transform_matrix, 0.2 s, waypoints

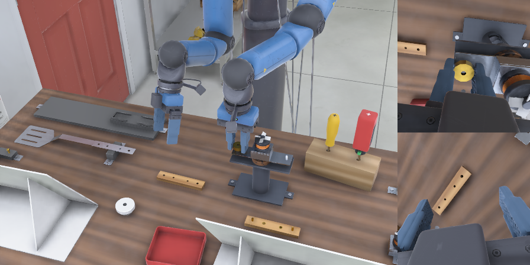R 381 -418 132, 31 -21 -93, -92 -30 -24, 94. L 494 -234 150, 0 0 -100, 54 84 0, 27. Base. Camera 1454 -437 1009, -77 8 -64, 15 99 -5
right matrix: 0.229 -0.923 0.311 0.381 -0.930 -0.302 -0.211 -0.418 0.289 -0.240 -0.927 0.132; gripper: 0.094
left matrix: -0.843 0.538 -0.004 0.494 0.538 0.843 0.002 -0.234 0.004 0.000 -1.000 0.150; gripper: 0.027
base: 0.000 0.000 0.000

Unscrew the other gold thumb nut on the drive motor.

right matrix: 0.225 -0.923 0.311 0.381 -0.931 -0.298 -0.211 -0.418 0.288 -0.242 -0.927 0.132
left matrix: -0.999 -0.041 -0.004 0.494 -0.041 0.999 0.000 -0.234 0.004 0.000 -1.000 0.149; gripper: 0.019
base: 0.000 -0.001 0.001
